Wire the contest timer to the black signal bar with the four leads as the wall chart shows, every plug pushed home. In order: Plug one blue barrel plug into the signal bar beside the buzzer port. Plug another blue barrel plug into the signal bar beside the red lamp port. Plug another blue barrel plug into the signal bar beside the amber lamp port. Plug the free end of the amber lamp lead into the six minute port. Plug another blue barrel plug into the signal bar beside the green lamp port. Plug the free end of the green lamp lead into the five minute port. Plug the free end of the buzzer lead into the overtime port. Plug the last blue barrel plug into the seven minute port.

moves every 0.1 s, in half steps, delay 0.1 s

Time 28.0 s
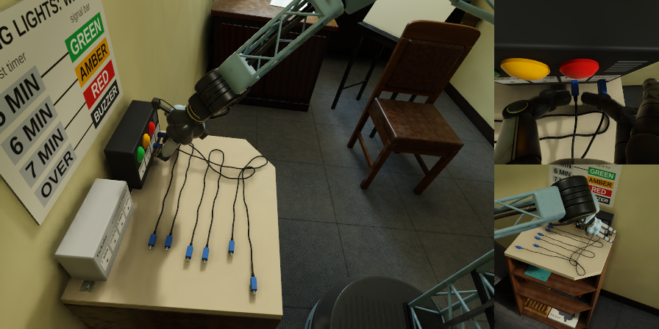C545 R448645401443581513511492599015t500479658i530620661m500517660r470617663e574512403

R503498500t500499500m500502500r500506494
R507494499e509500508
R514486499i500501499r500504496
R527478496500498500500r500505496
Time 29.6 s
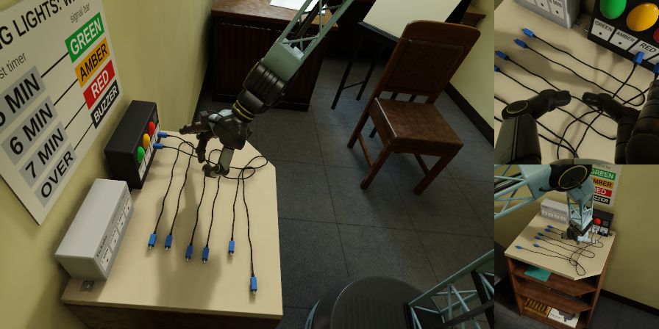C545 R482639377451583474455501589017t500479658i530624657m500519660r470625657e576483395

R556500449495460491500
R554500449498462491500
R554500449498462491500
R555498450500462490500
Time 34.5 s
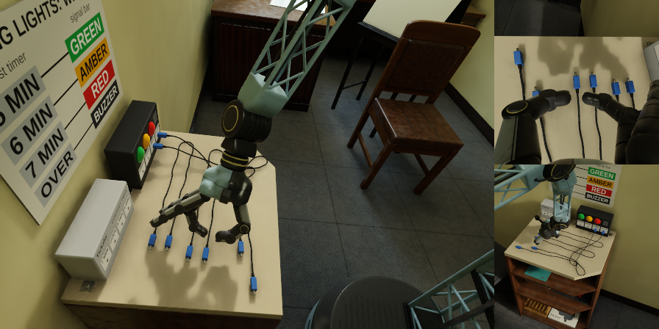C545 R490647330478582447403486518017t500479658i530624657m500519660r470625657e560489381

hold
hold
hold
hold
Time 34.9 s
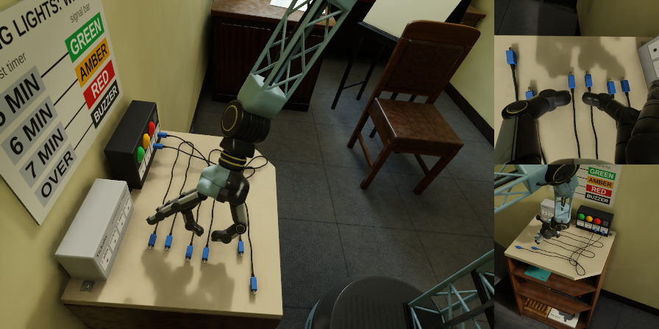C545 R489647330477581446403485519017t500479658i530624657m500519660r470625657e560491382

hold
hold
R502504499
R502508496
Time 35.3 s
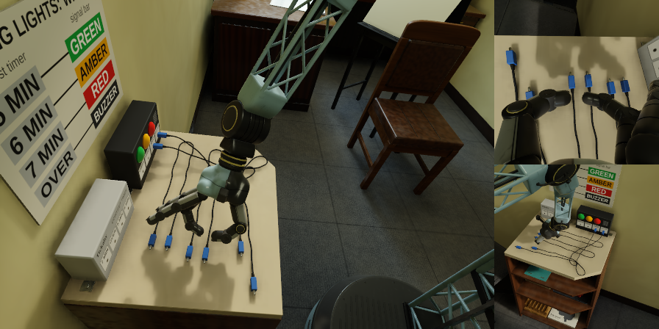C545 R489647330476581446403485519017t500479658i530624657m500519660r470625657e561491383

R503516495
R502520493
R502524490501500502500
R501522489
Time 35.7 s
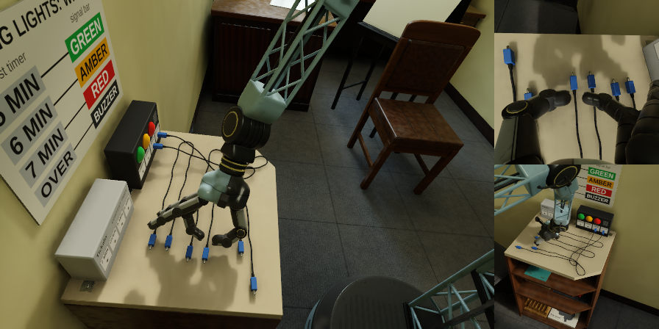C545 R489651329477581446403485519017t500479658i530624657m500519660r470625657e560494383

R501516489
R500510490
R501506492
R501504494
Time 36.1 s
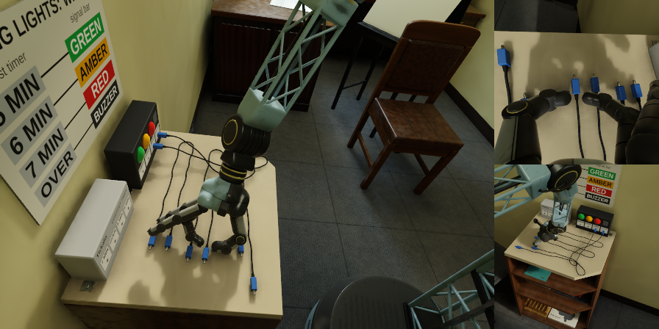C545 R489654327476581446403484519017t500479657i530624657m500519660r470625657e559497384

hold
R500504497t500500501m500498500
R500504497498502501500t500504501m500495500
Rm500495500
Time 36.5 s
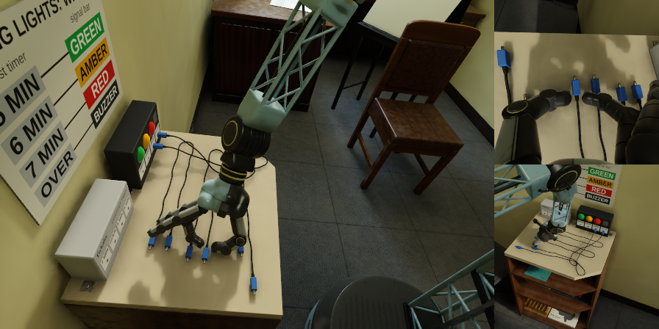C545 R489654326476581447403484519015t500480657i530624657m500519660r470625657e559497383

Rm500495500
Rt500503501m500495500
Rt500498501m500499500
Rt500501499i500498502m500495497r500498502
Rt500504497i500493506m500490494r500494505
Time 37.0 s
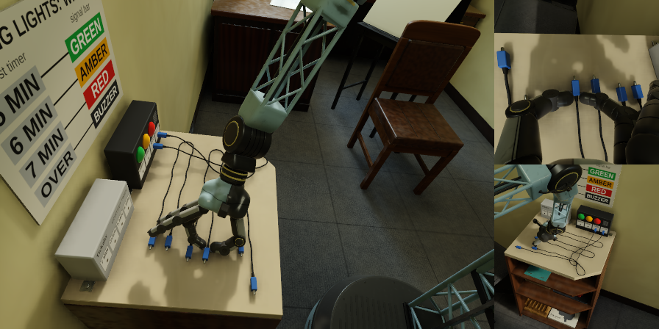C545 R489654326475581446403484520008t500483657i530624657m500514661r470625657e560497384

Rt500506496m500487492r500493506
Rt500506497i500492506r500493506
Rt500507497i500492506m500488494r500492506
Ri500492506r500492506
